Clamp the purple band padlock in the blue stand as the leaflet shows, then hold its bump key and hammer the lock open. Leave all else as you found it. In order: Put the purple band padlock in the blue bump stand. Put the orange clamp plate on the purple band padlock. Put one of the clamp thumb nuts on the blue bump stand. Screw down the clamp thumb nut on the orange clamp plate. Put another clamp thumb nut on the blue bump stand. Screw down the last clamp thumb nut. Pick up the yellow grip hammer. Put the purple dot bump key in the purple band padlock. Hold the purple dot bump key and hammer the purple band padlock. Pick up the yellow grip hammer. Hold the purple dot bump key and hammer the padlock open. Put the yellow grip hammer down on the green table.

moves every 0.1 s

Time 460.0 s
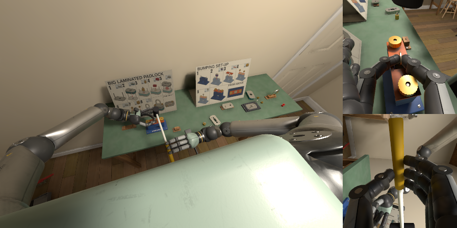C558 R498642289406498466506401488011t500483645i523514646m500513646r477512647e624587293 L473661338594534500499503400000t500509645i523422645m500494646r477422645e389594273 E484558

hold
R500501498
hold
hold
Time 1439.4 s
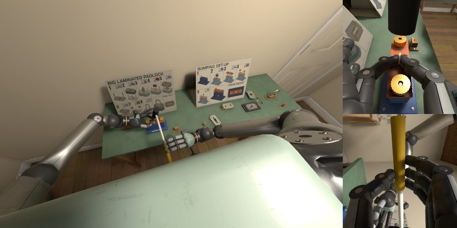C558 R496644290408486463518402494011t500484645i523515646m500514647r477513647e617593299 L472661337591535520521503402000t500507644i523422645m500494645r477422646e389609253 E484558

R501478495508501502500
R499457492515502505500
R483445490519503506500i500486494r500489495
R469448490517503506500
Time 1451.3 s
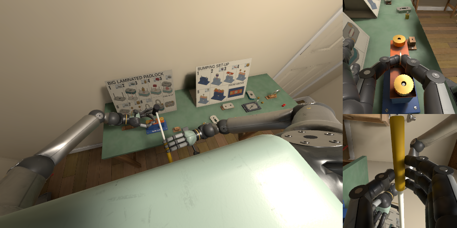C558 R497636289407499462508402483011t500484645i523515646m500514647r477512647e622583300 L472661337591536520520503402000t500508645i523422645m500495645r477422646e386605254 E484558

R470446488518503505500 L496499498500497500500
R465460492513502505500e492501511 L497499502500510500500
R483501497500500500500 Lm500530480
R505541503488497496500t500522490m500487495r500487494 L497499500
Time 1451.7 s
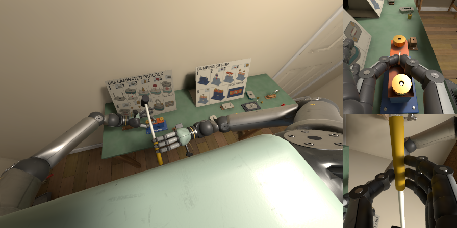C558 R486624287406501465511406468011t500484645i523514646m500514647r477513647e621582302 L472661337592535518518503402000t500507644i523422645m500494646r477422646e385603257 E484558

R522568508478495493500
R531582513474495491500 L497499499500500500500
R533580516475495491500 L497499500
R527518508494499498500e502497500
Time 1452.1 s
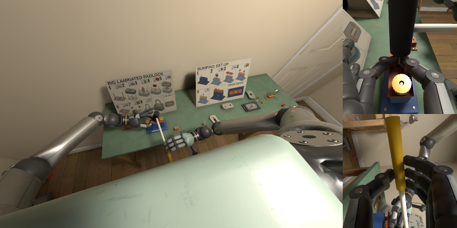C558 R498656292409497458501400504012t500484645i523511645m500514647r477516648e613593303 L472661338592535517517503402000t500507644i523422645m500494646r477422646e385603257 E484558

R521448498517504505500i500494498r500482493
R518416493526506508500
R496458492513502504500t500523489i500489496r500489496 L499499501501507501500
R469516496495498498500 L500499503500516500500
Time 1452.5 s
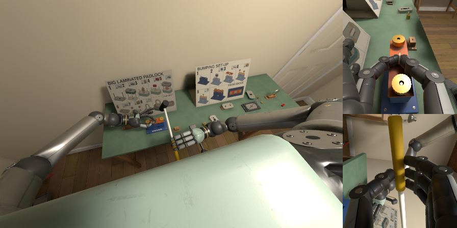C558 R504635292407500462508402480011t500484645i523514646m500513647r477513647e626577299 L472661338592535514513504401000t500506644i523422645m500493646r477422646e386602262 E484558

R467534500489498497500 L499499504499514500500
R484516501 L499499502500506500500
Lm500528482
hold
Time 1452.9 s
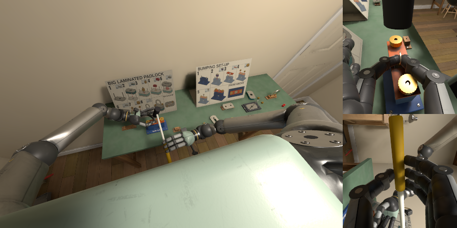C558 R495643291408499461505401490011t500484645i523514646m500513647r477512647e619587302 L472661338594535502501503400000t500508645i523422645m500495645r477422646e390598269 E484558

L499499500
hold
R503499501
R512499502
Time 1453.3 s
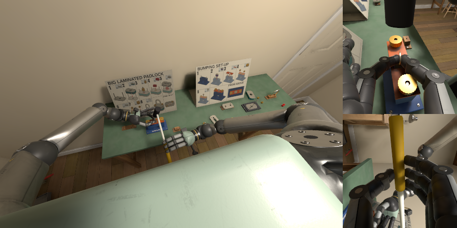C558 R496643291408499461505401490011t500484645i523514646m500513647r477512647e619586302 L472661338594535502501503400000t500508645i523422645m500495645r477422646e390598270 E484558

R522499504
R530499506
R535500509501499499500
R539502513501499498500 L499499500500500500500
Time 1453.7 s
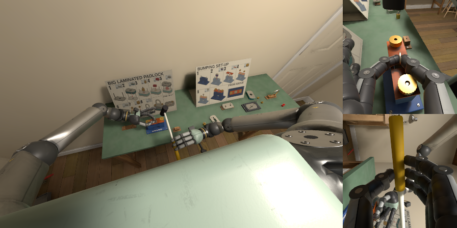C558 R508643294408500461504401490011t500484645i523514646m500513647r477512647e624580299 L472661338594535502501503400000t500508645i523422645m500494645r477422646e390598270 E484558

R542504518500499496500
R543507521500499493500
R541509523501498492500
R541509524501498492500e503484504
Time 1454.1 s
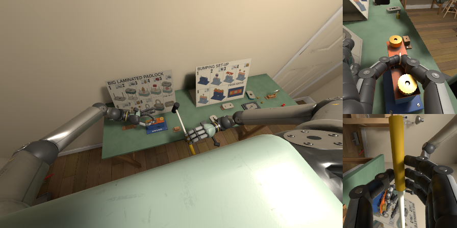C558 R527647303409508459495401490011t500484645i523514646m500513647r477512647e629572297 L472661338594535501500503400000t500508645i523422645m500494645r477422646e390598270 E484558

R541509524500499491500
R542509525501499491500
R540510525500498492500
R535510529500499492500
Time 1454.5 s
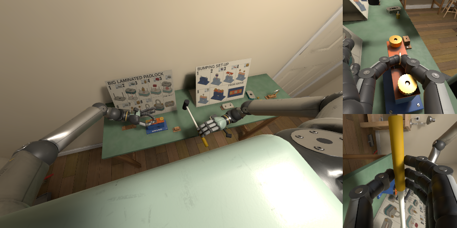C558 R545651314412520458483402490011t500484645i523514646m500513647r477512647e629567299 L472661338594535502500503400000t500508645i523422645m500494645r477422646e390598270 E484558

R525510534499500493500
R510510540497501495500 Lm500527483
R497509545495502497500
R492509548495502498500
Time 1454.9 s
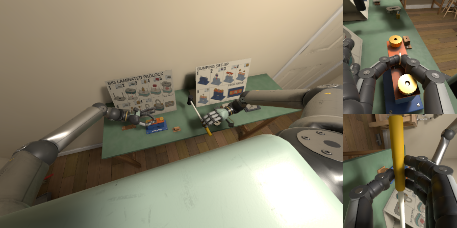C558 R551656332412524458475403496011t500484645i523514646m500513647r477512647e621571308 L472661338594535502500503400000t500508645i523422645m500494645r477422646e390598270 E484558

R491510547495503498500
R490510547495503497500
R490512539497502494500
R489516526502501489500
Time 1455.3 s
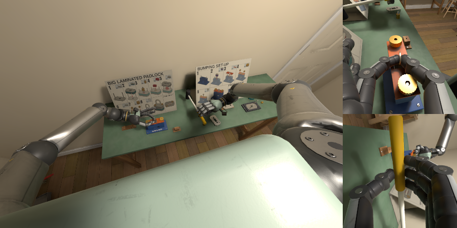C558 R548661351412526459470405504011t500484645i523514646m500513647r477512647e605577321 L472661338594535501500503400000t500508645i523422645m500495645r477422646e390598270 E484558

R490519512506500484500
R491517502509499482500
R492513498511498483500
R493511496512498483500
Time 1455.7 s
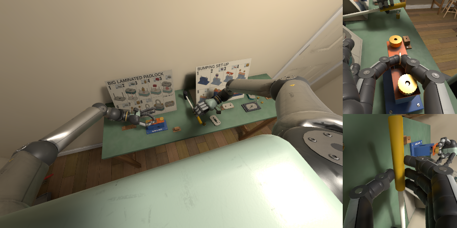C558 R545669355422551462448415493011t500484645i523514646m500513647r477513647e606574321 L472661338594535501500503400000t500508645i523422645m500494645r477422646e390598270 E484558

R493510496512499483500
R492508496511500483500e511486496
R492507496511500482500
R492507497510500482500
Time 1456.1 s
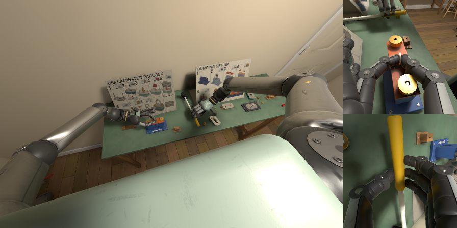C558 R542674353439574472428433480011t500484645i523514646m500513647r477513647e611568319 L472661338594535501500503400000t500508645i523422645m500494645r477422646e390598270 E484558

R491506497509500482500
R491505497509500481500
R492505496508500481500
R492505497507501481500
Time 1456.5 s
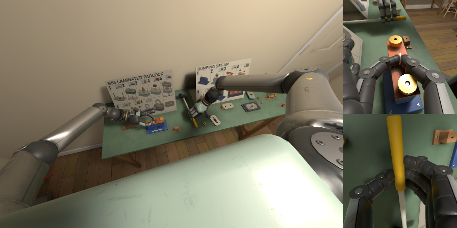C558 R539677353462591482413459474011t500484645i523514646m500513647r477513647e609566322 L472661338594535501500503400000t500508645i523422645m500494645r477422646e390598270 E484558

R492504497506501481500
R492503497505501481500i500491497r500487494
R492503497504501481500e466499521
R493502497504501482500e463498521 Lt500477486m500527484
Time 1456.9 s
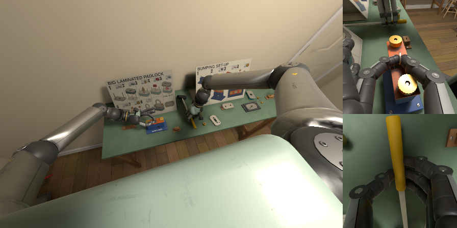C558 R537679352489599490405487473011t500484645i523513646m500514647r477513647e598566329 L472661338594535501500503400000t500508645i523422645m500494645r477422646e390598270 E484558

R494501498504501484500
R495501498503501486500
R496501498501501487500
R497501498501500489500
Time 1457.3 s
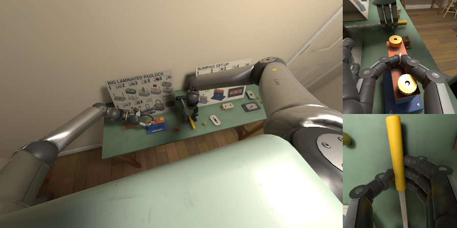C558 R535680352511599494404509474011t500484645i523514646m500514647r477513647e584566335 L472661338594535501500503400000t500508644i523422645m500494646r477422646e390598270 E484558

R497500498501500491500
R498500498501500493500
R499500499501501495500
R500500499500501497500
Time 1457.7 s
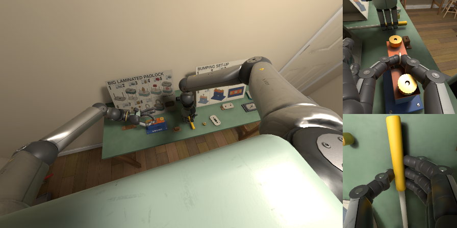C558 R535680352521598496405520475011t500484645i523514646m500514647r477514647e576567337 L473661338594535501500503400000t500508644i523422645m500494646r477422646e390598270 E484558

hold
R500499499
hold
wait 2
R501499498
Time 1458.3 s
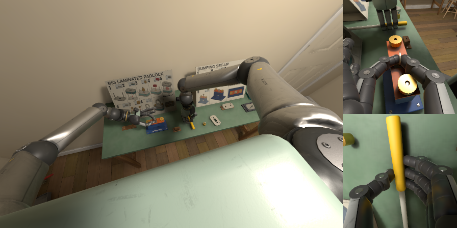C558 R534680351523597495405521475011t500484645i523514646m500514647r477514647e575568338 L472661338594535501500503400000t500508644i523422645m500494646r477422646e390598270 E484558

hold
hold
R500500499
hold
hold
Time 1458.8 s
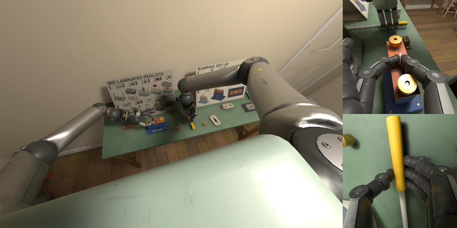C558 R534680351523597495405521475011t500484645i523514646m500514647r477513647e575568338 L472661338594535501500503400000t500508644i523422645m500494646r477422646e390598270 E484558

R500500500501501499500
R500501500501502498500
R500502500501503497500
R500501500502503497500
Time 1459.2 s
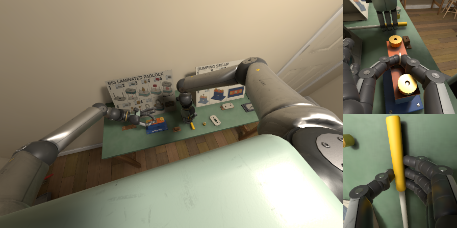C558 R534681352525597496405523477011t500484645i523514646m500514647r477513646e573568338 L472661338594535501500503400000t500508644i523422645m500494646r477422646e390598270 E484558

R500501500
R500501500500501499500
hold
hold
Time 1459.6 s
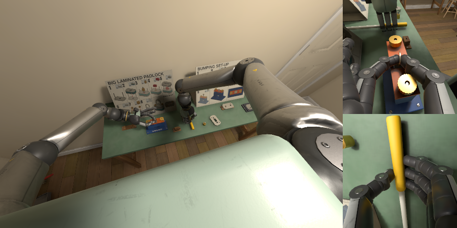C558 R534681352527596496406525479011t500484645i523514646m500514647r477513646e572569338 L472661338594535501500503400000t500507644i523422645m500494646r477422646e390598270 E484558

R501501500t500514494i500494498m500492497r500492497
Rt500502500i500499500m500499500r500499500
Rt500499500i500501500m500501500r500501500
hold
Rt500500499i500501500m500501500r500501500
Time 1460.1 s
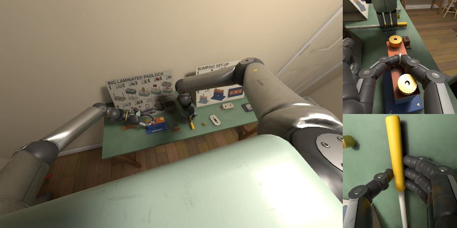C558 R534681352527596496406525479015t500482646i523515646m500515647r477514646e572569338 L472661338594535501500503400000t500507644i523422645m500494646r477422646e390598270 E484558

Ri500502500m500501500r500502501
Rt500497500i500504500m500504500r500506501
Rt500493500i500508501m500509500r500511501
Rt500491500i500508501r500514501
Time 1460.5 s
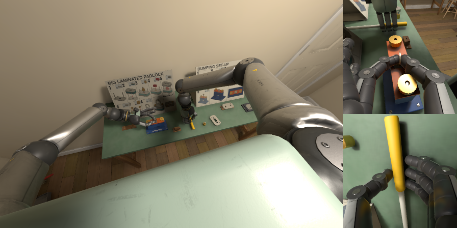C558 R535681352527596496406526480020t500479645i523518646m500517647r477515645e572569338 L472661338594535501500503400000t500507644i523422645m500494646r477422646e390598270 E484558

Rt500494499i500505500m500509499r500515501
Rt500498500m500508500r500514502
Ri500501500m500507500r500513502
Rm500505501r500513503
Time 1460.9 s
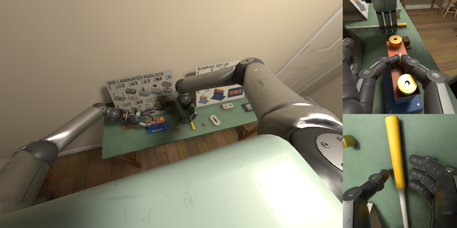C558 R535681352527596496405526480033t500474645i523523646m500524646r477522644e572569338 L472661338594535501500503400000t500507644i523422645m500494646r477422646e390598270 E484558

R499501499
R499499499r500512503
R499494499r500512504e497493502
R500491499m500500501r500511503e497490503
